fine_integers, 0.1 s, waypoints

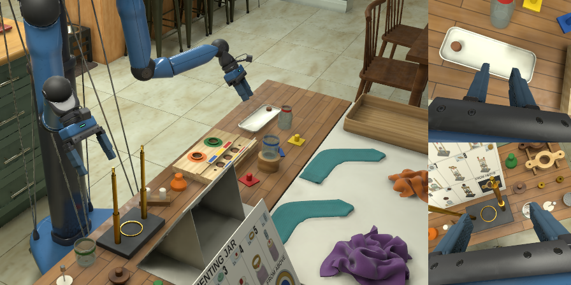R 404 -395 275, 60 -8 -80, -13 -99 0, 94. L 438 503 106, 60 4 -80, 7 -100 1, 34. Base. Camera 1251 -1352 1133, -39 75 -53, 88 48 4
40397,-39513,27526,29276,-1952,9847,9400,43834,50301,10628,-29639,-1090,-9888,3400,0,0,0

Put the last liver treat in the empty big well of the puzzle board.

40396,-39497,27529,29271,-1953,9842,9400,44125,55383,10346,-29238,-2291,-9736,3400,-32,-30,-6
